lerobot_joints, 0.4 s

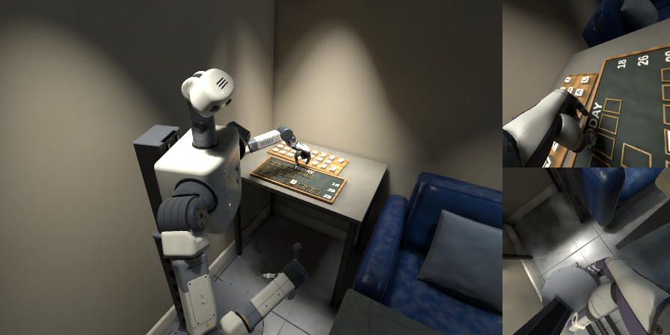R joints 15 29 -52 109 51 -84 54, 285 -30 722, -74 26 -62, 68 25 -69, 96, tips 15 -12 123, 21 106 124, 4 106 125, -13 107 122, -28 104 102. L joints -31 41 53 94 57 -63 -12, 315 682 828, 2 0 -100, -91 -40 -2, 20, tips 15 -22 124, 15 -72 125, 7 -43 74, -10 -40 65, -22 -39 60. Torso joints 693. Base. Camera 371 -681 1672, -21 81 -54, 97 24 -2
{"right_j1.pos": 15.4, "right_j2.pos": 28.9, "right_j3.pos": -52.1, "right_j4.pos": 109.0, "right_j5.pos": 51.0, "right_j6.pos": -83.6, "right_j7.pos": 53.8, "right_grip.pos": 100, "right_thumb_x.pos": 14.9, "right_thumb_y.pos": -12.0, "right_thumb_z.pos": 123.1, "right_index_x.pos": 21.1, "right_index_y.pos": 105.6, "right_index_z.pos": 124.2, "right_middle_x.pos": 3.9, "right_middle_y.pos": 106.3, "right_middle_z.pos": 125.3, "right_ring_x.pos": -12.5, "right_ring_y.pos": 106.7, "right_ring_z.pos": 121.6, "right_little_x.pos": -28.2, "right_little_y.pos": 104.4, "right_little_z.pos": 102.2, "left_j1.pos": -30.7, "left_j2.pos": 41.3, "left_j3.pos": 52.5, "left_j4.pos": 93.5, "left_j5.pos": 57.3, "left_j6.pos": -62.7, "left_j7.pos": -11.5, "left_grip.pos": 21, "left_thumb_x.pos": 14.5, "left_thumb_y.pos": -22.4, "left_thumb_z.pos": 123.9, "left_index_x.pos": 14.9, "left_index_y.pos": -71.7, "left_index_z.pos": 125.1, "left_middle_x.pos": 6.7, "left_middle_y.pos": -43.1, "left_middle_z.pos": 74.1, "left_ring_x.pos": -10.1, "left_ring_y.pos": -40.3, "left_ring_z.pos": 65.3, "left_little_x.pos": -21.7, "left_little_y.pos": -39.1, "left_little_z.pos": 59.7, "t1.pos": 692.6, "forward.pos": 0.0, "left.pos": 0.0, "turn_left.pos": 0.0}

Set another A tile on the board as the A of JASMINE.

{"right_j1.pos": 15.4, "right_j2.pos": 28.9, "right_j3.pos": -52.0, "right_j4.pos": 108.9, "right_j5.pos": 51.0, "right_j6.pos": -83.6, "right_j7.pos": 53.7, "right_grip.pos": 100, "right_thumb_x.pos": 14.9, "right_thumb_y.pos": -12.0, "right_thumb_z.pos": 123.1, "right_index_x.pos": 21.1, "right_index_y.pos": 105.6, "right_index_z.pos": 124.2, "right_middle_x.pos": 3.9, "right_middle_y.pos": 106.3, "right_middle_z.pos": 125.3, "right_ring_x.pos": -12.6, "right_ring_y.pos": 106.7, "right_ring_z.pos": 121.6, "right_little_x.pos": -28.2, "right_little_y.pos": 104.3, "right_little_z.pos": 102.2, "left_j1.pos": -20.2, "left_j2.pos": 47.7, "left_j3.pos": 47.4, "left_j4.pos": 78.9, "left_j5.pos": 45.0, "left_j6.pos": -60.1, "left_j7.pos": 3.3, "left_grip.pos": 21, "left_thumb_x.pos": 14.7, "left_thumb_y.pos": -22.4, "left_thumb_z.pos": 124.0, "left_index_x.pos": 15.0, "left_index_y.pos": -70.7, "left_index_z.pos": 125.1, "left_middle_x.pos": 6.7, "left_middle_y.pos": -43.2, "left_middle_z.pos": 73.9, "left_ring_x.pos": -10.1, "left_ring_y.pos": -40.3, "left_ring_z.pos": 65.8, "left_little_x.pos": -21.4, "left_little_y.pos": -39.1, "left_little_z.pos": 59.8, "t1.pos": 692.6, "forward.pos": 0.1, "left.pos": 0.0, "turn_left.pos": 0.0}
